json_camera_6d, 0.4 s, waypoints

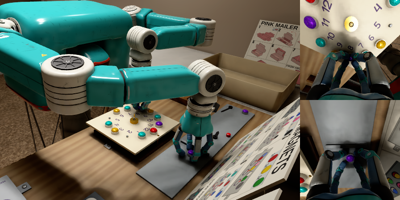R 110 139 624, -7 89 46, 4 46 -89, 28, tips 0 -20 123, 21 0 123, 0 21 123, -22 0 123. L -33 18 758, -5 89 45, -80 23 -55, 12, tips 0 12 121, 12 0 121, 0 -13 121, -14 0 121. Base. Camera 419, 6 -89 -46
{"right": {"position": [0.110, 0.139, 0.624], "rotation": [0.997, 0.040, 0.067, 0.041, 0.460, -0.887], "gripper": 0.028, "thumb": [0.000, -0.020, 0.123], "index": [0.021, 0.000, 0.123], "middle": [0.000, 0.021, 0.123], "ring": [-0.022, 0.000, 0.123]}, "left": {"position": [-0.033, 0.018, 0.758], "rotation": [0.596, 0.392, -0.701, -0.801, 0.234, -0.551], "gripper": 0.012, "thumb": [0.000, 0.012, 0.121], "index": [0.012, 0.000, 0.121], "middle": [0.000, -0.013, 0.121], "ring": [-0.014, 0.000, 0.121]}, "base": [0.000, 0.000, 0.000]}

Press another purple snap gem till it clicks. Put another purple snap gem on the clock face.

{"right": {"position": [0.110, 0.142, 0.626], "rotation": [0.997, 0.041, 0.067, 0.041, 0.461, -0.886], "gripper": 0.016, "thumb": [0.000, -0.015, 0.123], "index": [0.015, 0.000, 0.123], "middle": [0.000, 0.015, 0.123], "ring": [-0.016, 0.000, 0.123]}, "left": {"position": [0.015, -0.003, 0.766], "rotation": [0.596, 0.393, -0.700, -0.801, 0.234, -0.551], "gripper": 0.026, "thumb": [0.000, 0.020, 0.122], "index": [0.020, 0.000, 0.122], "middle": [0.000, -0.021, 0.123], "ring": [-0.020, 0.000, 0.123]}, "base": [0.000, 0.000, 0.000]}
